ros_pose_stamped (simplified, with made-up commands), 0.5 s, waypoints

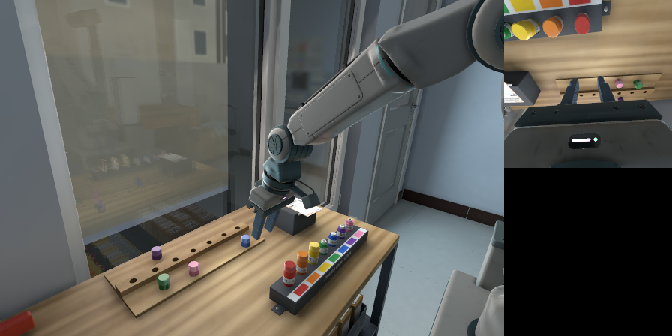R 167 -476 138, 0 -26 -96, 100 0 0, 35. Base. Camera 610 -119 485, -70 -63 -33, -67 74 2
pose: {position: {x: 0.1671, y: -0.4761, z: 0.1382}, orientation: {x: 0.702, y: 0.699, z: -0.095, w: 0.093}}
gripper: {position: 0.0355}
base: {forward: 0.0000, left: 0.0000, turn_left: 0.000}

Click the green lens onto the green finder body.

pose: {position: {x: 0.3199, y: -0.5908, z: 0.1289}, orientation: {x: 0.708, y: 0.706, z: -0.007, w: 0.008}}
